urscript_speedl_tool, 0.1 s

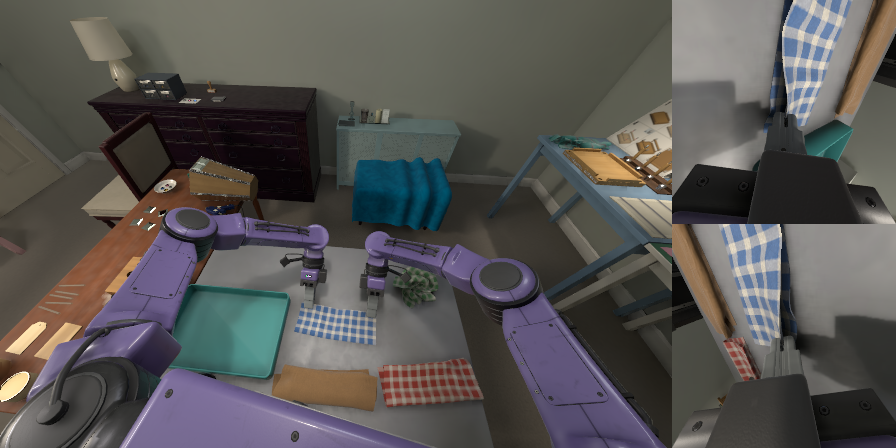R 109 702 255, -10 74 -67, 11 67 73, 2. L -85 702 283, -10 74 -66, -10 -67 -74, 2. Base. Camera 730, 0 75 66, 100 0 0

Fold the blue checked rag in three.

speedl(in_tool([0.007, 0.010, -0.001, 0.00, 0.00, 0.00]), a=5) # right
rq_move(255) # right
speedl(in_tool([0.000, 0.000, 0.000, 0.00, 0.00, 0.00]), a=5) # left
rq_move(255) # left
set_base([0.000, 0.000, 0.00])
